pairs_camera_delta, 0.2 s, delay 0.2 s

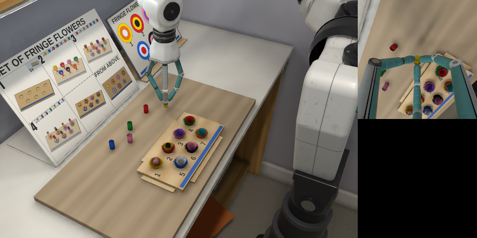R -40 -61 1084, -1 75 66, 88 32 -35, 11, tips 0 -12 199, 9 6 200, -12 6 200. Base. Camera 756, 0 -75 -66

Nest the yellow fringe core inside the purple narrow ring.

position x=+36 y=+57 z=-74 rotation rx=-0.1 ry=+0.1 rz=-0.2 grip=-11 thumb thumb_x=+0 thumb_y=+2 thumb_z=-1 index index_x=-5 index_y=-3 index_z=-2 middle middle_x=+6 middle_y=-3 middle_z=-2 | base forward=+0 left=+0 turn_left=+0.0
